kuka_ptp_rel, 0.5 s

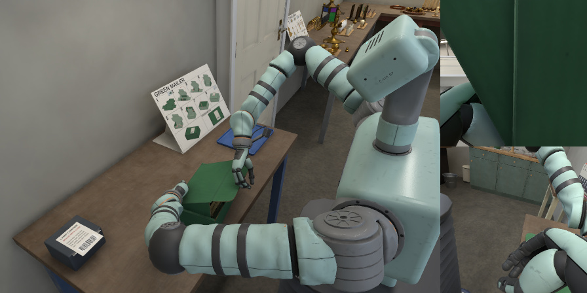R joints 112 53 -124 110 -17 38 114, 351 -61 171, -52 8 -85, 22 97 -5, 7, tips 13 29 103, 18 50 105, 4 48 104. L joints 77 37 -98 72 42 15 -12, 602 6 68, 65 -31 -70, 15 95 -28, 22, tips 12 -21 104, 17 -56 106, 4 -57 105. Torso joints 256. Base. Camera 105 578 804, 39 -71 -58, -88 -48 0

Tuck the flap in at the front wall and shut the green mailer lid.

R: PTP_REL {A1 -4.49, A2 -0.41, A3 0.49, A4 1.97, A5 -1.11, A6 -16.99, A7 -2.52}
R: GRIP(12.6)
R: SET_thumb({thumb_x 0.0, thumb_y 0.6, thumb_z 1.1})
R: SET_index({index_x 0.5, index_y -1.2, index_z 0.3})
R: SET_middle({middle_x -0.6, middle_y 1.5, middle_z 0.4})
L: PTP_REL {A1 0.11, A2 -0.10, A3 -0.19, A4 -0.21, A5 -0.01, A6 0.18, A7 0.10}
L: GRIP(21.7)
L: SET_thumb({thumb_x -0.1, thumb_y -1.1, thumb_z 0.0})
L: SET_index({index_x 0.4, index_y -1.2, index_z -0.9})
